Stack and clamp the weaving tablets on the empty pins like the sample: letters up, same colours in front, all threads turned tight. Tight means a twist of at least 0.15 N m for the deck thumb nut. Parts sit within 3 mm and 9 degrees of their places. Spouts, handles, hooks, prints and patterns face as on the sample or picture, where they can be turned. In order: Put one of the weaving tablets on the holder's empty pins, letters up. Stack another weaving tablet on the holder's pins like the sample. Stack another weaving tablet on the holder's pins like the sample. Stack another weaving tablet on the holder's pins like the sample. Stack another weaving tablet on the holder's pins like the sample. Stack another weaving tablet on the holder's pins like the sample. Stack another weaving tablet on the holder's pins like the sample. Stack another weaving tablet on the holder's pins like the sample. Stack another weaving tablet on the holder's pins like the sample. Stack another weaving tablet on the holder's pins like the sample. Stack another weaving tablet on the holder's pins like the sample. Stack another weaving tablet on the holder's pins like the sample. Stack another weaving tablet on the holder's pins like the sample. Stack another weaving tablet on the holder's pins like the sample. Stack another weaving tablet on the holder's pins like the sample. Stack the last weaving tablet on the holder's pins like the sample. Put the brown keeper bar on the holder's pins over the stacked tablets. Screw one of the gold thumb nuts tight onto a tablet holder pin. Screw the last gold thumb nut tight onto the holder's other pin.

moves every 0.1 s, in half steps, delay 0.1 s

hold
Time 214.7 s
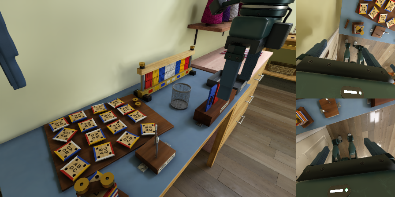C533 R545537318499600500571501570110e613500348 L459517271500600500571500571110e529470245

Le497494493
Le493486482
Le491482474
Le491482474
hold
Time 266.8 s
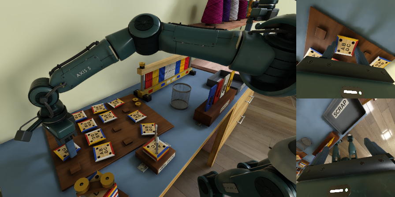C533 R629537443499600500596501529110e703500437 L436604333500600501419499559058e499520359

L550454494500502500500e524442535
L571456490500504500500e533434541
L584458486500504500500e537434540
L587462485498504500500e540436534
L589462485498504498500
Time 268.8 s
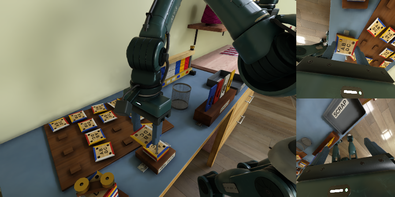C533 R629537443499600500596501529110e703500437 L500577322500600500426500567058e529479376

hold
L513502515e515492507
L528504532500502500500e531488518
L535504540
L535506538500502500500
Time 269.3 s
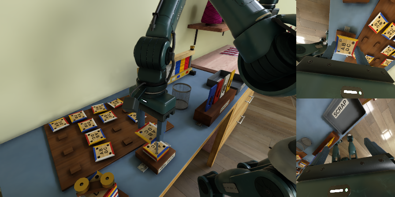C533 R629537443499600500596501529110e703500437 L504577327499600501426499568058e532477378

L524508525
L510508512
L503510505
L502512500
L500518498
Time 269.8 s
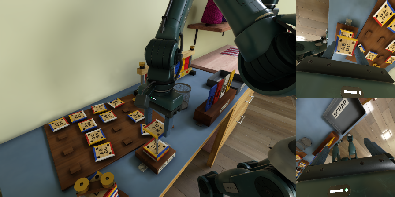C533 R629537443499600500596501529110e703500437 L508580332499600501427499568058e537477382

L498522500
L498526500
L500530500
L502538500
L500546500e465512479
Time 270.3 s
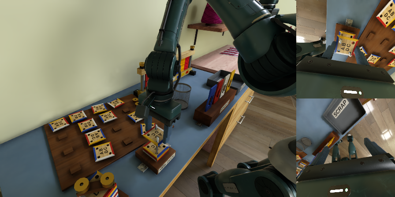C533 R629537443499600500596501529110e703500437 L508587332499600501427499568058e532479380

L500548500
L500544500
L500530500
L500516500
hold
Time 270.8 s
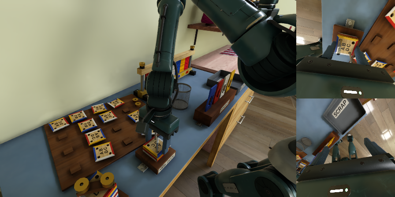C533 R629537443499600500596501529110e703500437 L508598332499600501427499568058e523483375

hold
hold
L500502500500500500510
L500502500500500500507
hold
hold
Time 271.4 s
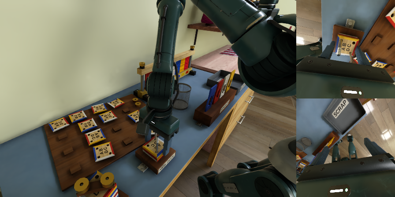C533 R629537443499600500596501529110e703500437 L508598332499600501427499568065e522484375

L500482500
L500452500
L500422500
L500404502
L495416525500518500500
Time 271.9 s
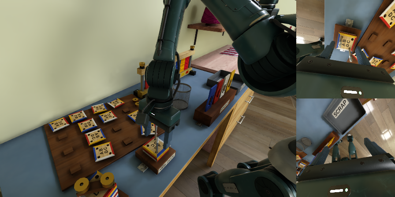C533 R629537443499600500596501529110e703500437 L508588332499600501427499568065e530479378

L487448565500548500500e579480532
L480482592500568500500e567488530
L478510600500572498500e544502525
L484542582500562498500e509514518
L489578555500540500500e468526508
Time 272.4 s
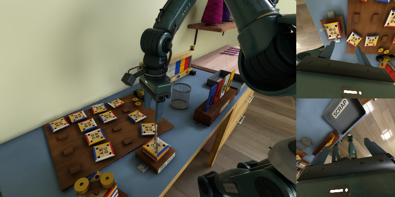C533 R629537443499600500596501529110e703500437 L504577349500600501463499593065e549475387

L492592531500524500500e445532501
L494582519500514500500
L498556512502508500500
L499526504
L500506500
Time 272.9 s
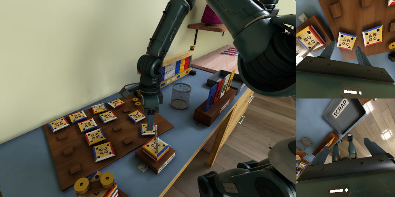C533 R629537443499600500596501529110e703500437 L502597359500600501487499599065e538484388

hold
hold
L500516500500502500500
L500530500
L498532500
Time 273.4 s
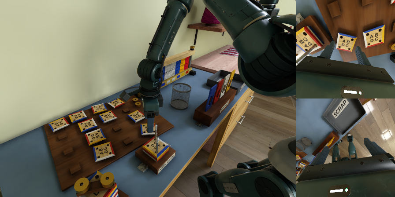C533 R629537443499600500596501529110e703500437 L502600359500600501488499599065e536485388

L500526500
L500516500
L500510500
hold
hold
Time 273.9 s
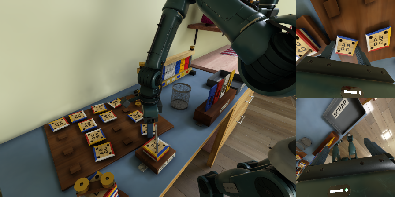C533 R629537443499600500596501529110e703500437 L502606359500600501488499599065e532488388

hold
L500500500500502500488
hold
hold
hold
L500486500
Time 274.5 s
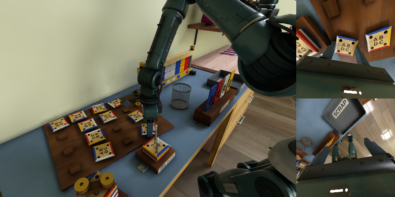C533 R629537443499600500596501529110e703500437 L502606359500600501488499599058e532488388

L500462500500498500500
L501436494500494500490e541462500
L501416486500492500500e552454496
L498406477500488500500e556456497
L498402469500482500500e554464496
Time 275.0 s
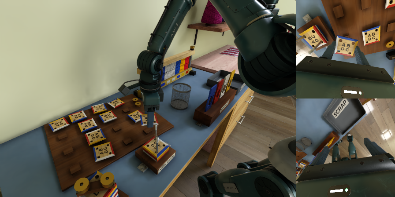C533 R629537443499600500596501529110e703500437 L502590357500600501484499599058e540481388

L496422450498472500500e527474489
L493452421498456500500
L491480400500444500500
L491496392500440500500
L493504405500446500500e433510460
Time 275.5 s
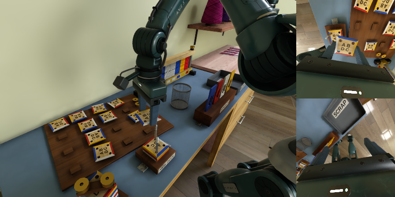C533 R629537443499600500596501529110e703500437 L501575337499600501448498585058e542475383

L494508425498458500500e444510462
L497510453498474500500
L498506477498488500500
hold
hold
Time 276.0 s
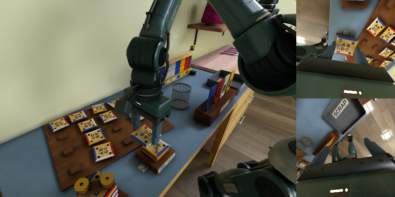C533 R629537443499600500596501529110e703500437 L499577322500600501426499567058e529477375

L500500500500500500500
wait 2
L515502515
L530504533
L535504538500502500500
L533506537
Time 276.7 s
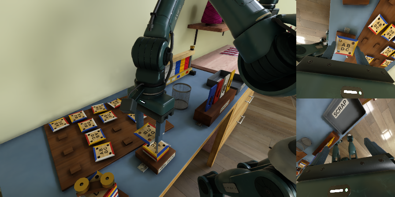C533 R629537443499600500596501529110e703500437 L503577326500600501426499567058e532477378

L522508525
L510510512
L503512505
L502512500502500500500
L500516498
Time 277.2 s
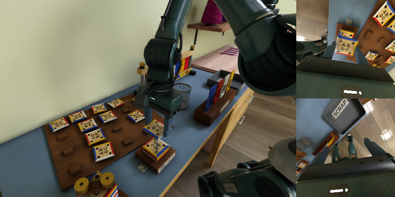C533 R629537443499600500596501529110e703500437 L508580332500600501427499568058e536477381

L500522500
L500526500
L500530500e478506485
L500536500e473508482
L500540500e469514484
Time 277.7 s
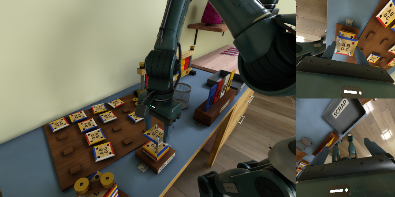C533 R629537443499600500596501529110e703500437 L508586331500600501427499568058e531478378

L500544500e465518483
L500542500e467518483
L498528500e478512487
L498514500
L500504500
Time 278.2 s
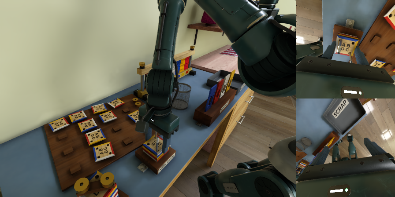C533 R629537443499600500596501529110e703500437 L508597331500600501426499568058e523482374

hold
hold
L500502500498500498510
L500502500498500500507
L500502500500500500500
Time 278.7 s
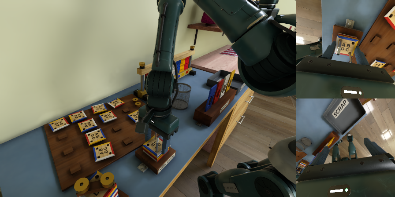C533 R629537443499600500596501529110e703500437 L508597331500600501427499568059e523483374

hold
L500494500
L500470500
L500444500
L500422500
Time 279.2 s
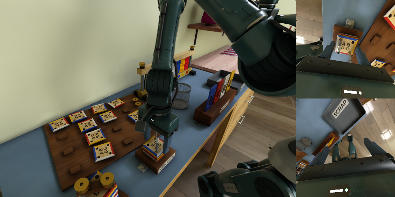C533 R629537443499600500596501529110e703500437 L508595331500600501427499568065e525481375

L494410501500502500500
L463430501500510500500
L428460502500518500500e495500495
L408496502500524500500
L404520501500524500500
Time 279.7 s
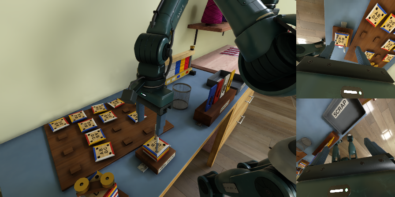C533 R629537443499600500596501529110e703500437 L500576332499600501432499573065e535477380

L410544500500524500500
L420560500500522502500
L422568501500520502500e437546467
L424566501500518502500
L436556502500516502500
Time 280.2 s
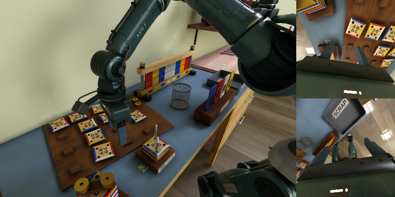C533 R629537443499600500596501529110e703500437 L476588332500600501449499586065e518487373

L453544501500514500500
L471526500
L488510500
hold
hold
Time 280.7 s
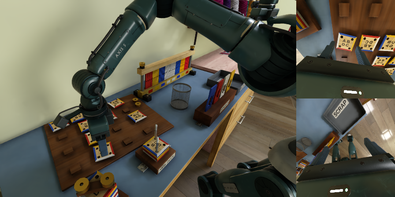C533 R629537443499600500596501529110e703500437 L465598332500600501458500591065e510497369

hold
L500514502500502502500
L500528502500504502500
L500532500500502500500
L500526500
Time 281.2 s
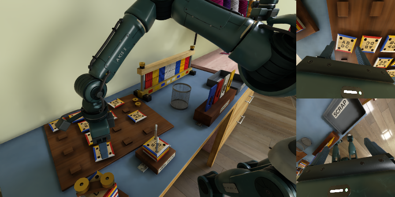C533 R629537443499600500596501529110e703500437 L465602332499600501459499591065e509498369

L500518500
L500510500
hold
hold
hold
L502500500500500500488
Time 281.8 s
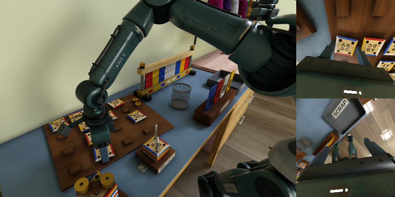C533 R629537443499600500596501529110e703500437 L465605332499600501459499591065e508501368

hold
L500500500
hold
L500488500e503488496
L502468500
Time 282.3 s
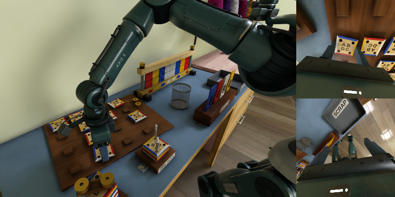C533 R629537443499600500596501529110e703500437 L465605332499600501459499591058e508500368

L513450496500496500490
L533444490500488500500
L550442485500482500500
L562440484500480500500
L567438483500478498500e544450513
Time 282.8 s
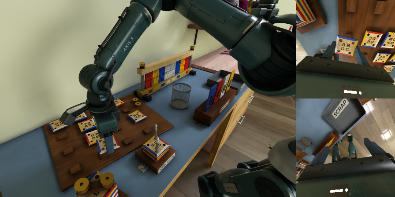C533 R629537443499600500596501529110e703500437 L472593330499600501452499588058e514491371

L569440481500476498500
L571446480500476500500
L574452478500474500500
L569470481500476498500
L556494485500482498500
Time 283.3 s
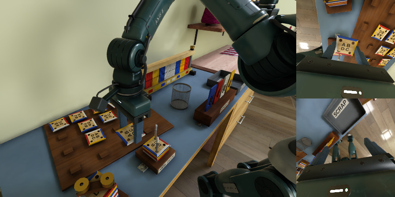C533 R629537443499600500596501529110e703500437 L491577325498600501433498574058e527479375

L535508489498488498500e503492496
L515508495e499496496
L504504499e498500498
L502500500500500500500e500502500
hold
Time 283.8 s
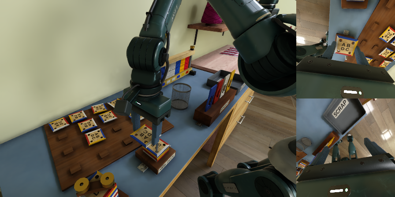C533 R629537443499600500596501529110e703500437 L499577323500600501426499567058e529477375

hold
hold
L513502515
L529504530
L535504538
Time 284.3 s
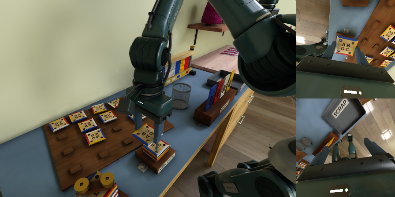C533 R629537443499600500596501529110e703500437 L502577325500600501426499567058e530477376

L533506537500502500500
L522508525
L510508512
L503510505
L502512500
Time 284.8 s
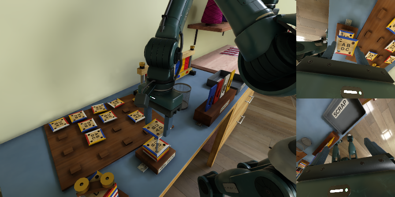C533 R629537443499600500596501529110e703500437 L508579332499600501427499568058e537476381

L500516498
L500522500
L500526500
L500530500e476506485
L500534500e473508482
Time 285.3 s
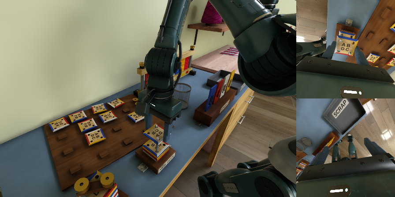C533 R629537443499600500596501529110e703500437 L508585331499600501427499568058e533478380

L500538500e471512484
L500540500e469516484
L500536500e470516486
L500524500e480512490
L500514500e489506494
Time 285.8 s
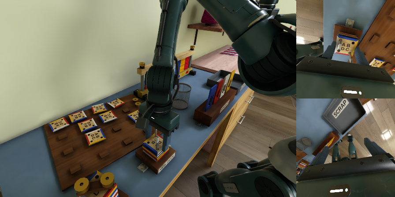C533 R629537443499600500596501529110e703500437 L508595332499600501427499568058e525481376

Le496502497
hold
hold
L500502500500500500510
L500502500500500500507
hold
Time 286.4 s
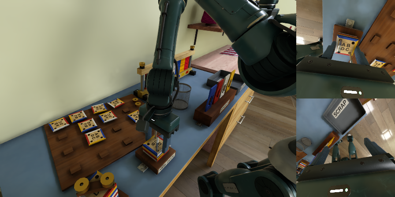C533 R629537443499600500596501529110e703500437 L508596331499600501427499568062e524482375

hold
L500484500
L500454500
L498428502
L497408504
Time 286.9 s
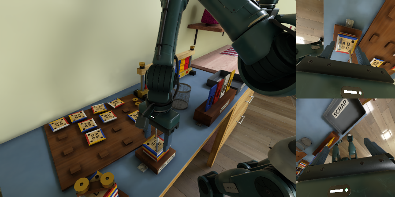C533 R629537443499600500596501529110e703500437 L508592331499600501427499568065e527480377

L475420513500502500500
L439454529500506500500
L412486542500508500500e491520513
L405506546500508498500e474528507
L407518545500508500500e462536505
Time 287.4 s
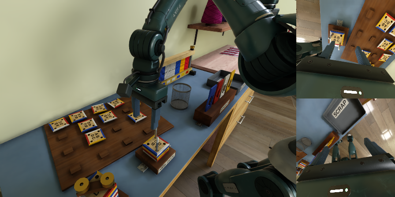C533 R629537443499600500596501529110e703500437 L496576337499600501429499571065e537479384

L410530543500508500500e455542501
L410538543502508500500
L412542544502508502500
L412542544502508502500
L412542542502508502500
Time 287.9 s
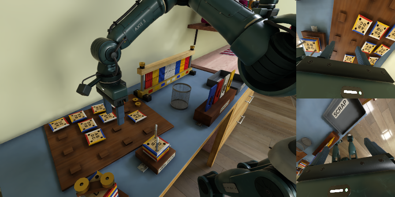C533 R629537443499600500596501529110e703500437 L471584349500600501435500576065e525491385

L412542542500508500500e452560484
L412542542500508500500e451564478
L419538539502508502500e458562477
L433532531502506502500e462554474
L455522522502504502500
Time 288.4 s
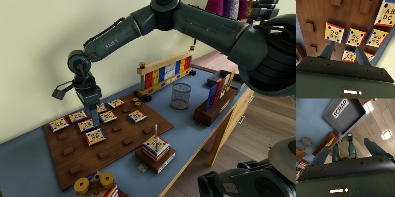C533 R629537443499600500596501529110e703500437 L448595361501600500441500581065e513508380

L478510510
hold
hold
L500502500
hold
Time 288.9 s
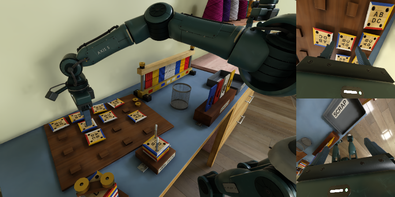C533 R629537443499600500596501529110e703500437 L442598364500600501442499582065e509513377

hold
L500514500
L500528500500502500500
L498532500
L498526498
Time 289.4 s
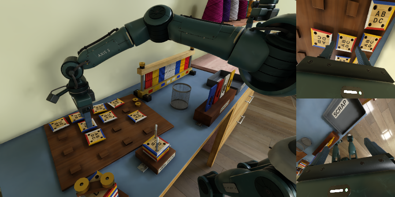C533 R629537443499600500596501529110e703500437 L442601364500600501443499582065e509516377

L500518500
L500510500
L500504500
hold
hold
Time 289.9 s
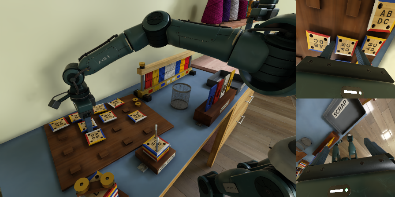C533 R629537443499600500596501529110e703500437 L442606364500600501443499582065e508519377

L500500500500500500488
hold
hold
hold
L502486500
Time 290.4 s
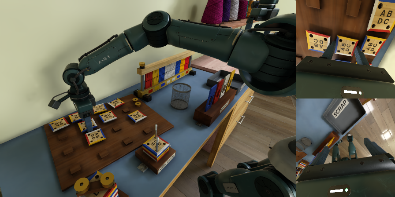C533 R629537443499600500596501529110e703500437 L442606364500600501443499582058e508519377

L504464499500500500490
L521450486500498500500e516452509
L548450465500494500500e524436513
L567456452500492500500e533432517
L576460448498492500500e534436513
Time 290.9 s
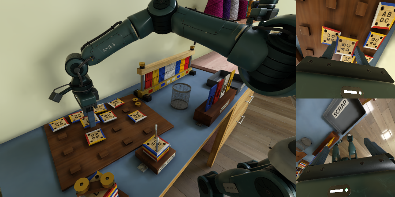C533 R629537443499600500596501529110e703500437 L449595359499600502441498580058e512509379

L578462444498492498500
L581462443498492498500
L581462443500490498500
L579462442500490500500e529448496
L579462442498492500500e530450492
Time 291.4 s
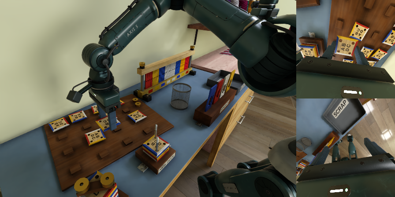C533 R629537443499600500596501529110e703500437 L471584343499600502434498575058e521492381

L578462444498492498500
L578466444498490498500
L581474441500490500500
L574488447500492500500e510470480
L559502461498494498500e502480480
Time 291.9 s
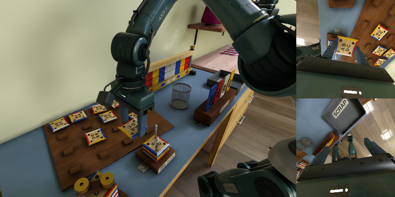C533 R629537443499600500596501529110e703500437 L493576327498600502428498569058e529480378

L536508473498496498500e495494487
L517506485e495500493
hold
hold
hold
L513502515
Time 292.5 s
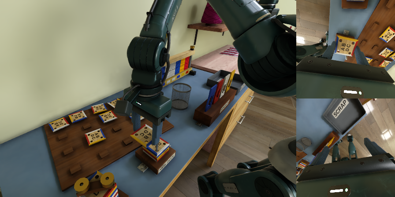C533 R629537443499600500596501529110e703500437 L500577322499600501426499567058e529477375

L529504530
L537506538500502502500
L535508538
L522508525
L508508512
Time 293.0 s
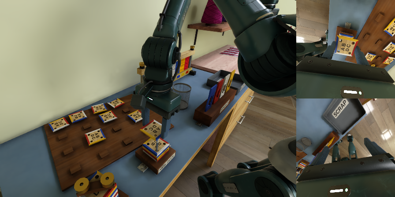C533 R629537443499600500596501529110e703500437 L507578330498600501427498568058e536476380

L504510503
L502512500
L500516500
L500522500e484500489
L498526500
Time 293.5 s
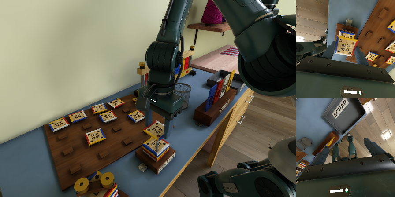C533 R629537443499600500596501529110e703500437 L508581331499600501427498568058e535477381

L498532500
L500546500
L502558500
L500542500
L500518500
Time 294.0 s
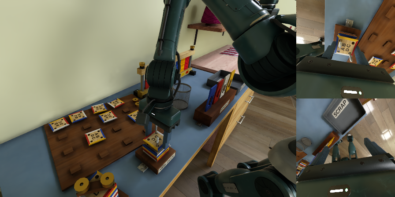C533 R629537443499600500596501529110e703500437 L508593331499600501427499568058e526481376

L500504500
hold
hold
hold
hold
L500500500500500500510
